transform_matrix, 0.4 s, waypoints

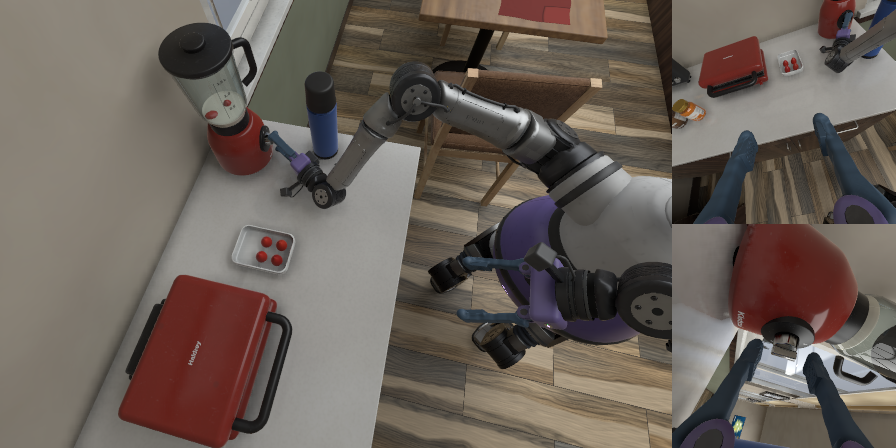R 527 -690 994, 19 -98 6, 16 10 98, 52. L 435 -109 1209, 52 -53 -67, -72 -69 -1, 70. Camera 658 -131 1725, -18 -34 -92, -85 52 -3
right matrix: 0.969 0.156 0.194 0.527 0.180 0.096 -0.979 -0.690 -0.172 0.983 0.064 0.994; gripper: 0.052
left matrix: 0.456 -0.724 0.517 0.435 -0.490 -0.689 -0.533 -0.109 0.743 -0.010 -0.670 1.209; gripper: 0.070

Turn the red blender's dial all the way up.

right matrix: 0.968 0.157 0.195 0.531 0.182 0.096 -0.979 -0.712 -0.172 0.983 0.064 0.995
